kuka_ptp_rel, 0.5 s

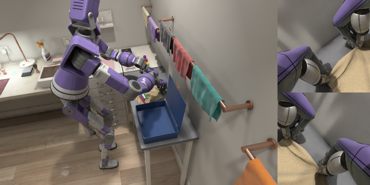R joints 72 20 -84 77 25 -44 49, 534 17 744, 3 2 -100, 89 46 3, 0, tips 15 42 125, 22 52 126, 5 45 125, -13 47 121. L joints 40 28 -41 95 7 -59 44, 506 141 744, 3 -1 -100, -100 3 -3, 0, tips 15 -39 125, 22 -50 126, 4 -49 126, -12 -47 122. Torso joints 460. Base. Camera 232 -1137 1757, 8 75 -65, 99 -16 -6

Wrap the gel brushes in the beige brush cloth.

R: PTP_REL {A1 -0.02, A2 -0.41, A3 0.12, A4 -0.25, A5 -0.52, A6 -0.79, A7 0.39}
L: PTP_REL {A1 0.58, A2 -0.24, A3 0.02, A4 -0.88, A5 0.38, A6 0.29, A7 -0.38}
